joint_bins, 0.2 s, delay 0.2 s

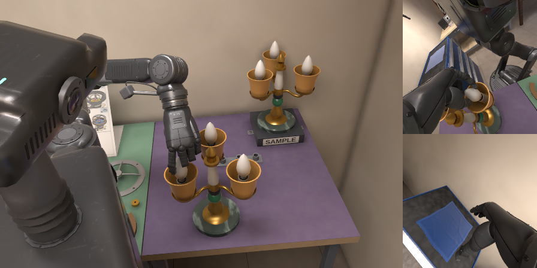R joints 18 109 19 87 108 -90 3, 337 -518 510, 0 0 -100, 100 0 0, 96, tips 15 -12 123, 21 106 124, 4 106 125, -13 107 122, -28 104 102. L joints 88 92 -76 135 129 -78 -58, 212 261 264, 0 1 -100, 18 98 1, 5, tips -1 -33 124, 31 -61 126, 6 -45 69, -10 -42 62, -21 -41 55. Torso joints 377. Base. Camera 91 -308 811, 24 74 -62, 93 -37 -8

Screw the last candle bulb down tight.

128 128 128 128 128 128 128 255 128 128 128 128 128 128 128 128 128 128 128 128 128 128 128 128 128 128 128 128 128 128 52 138 133 128 118 124 128 128 128 128 128 128 128 128 128 128 128 128 128 128
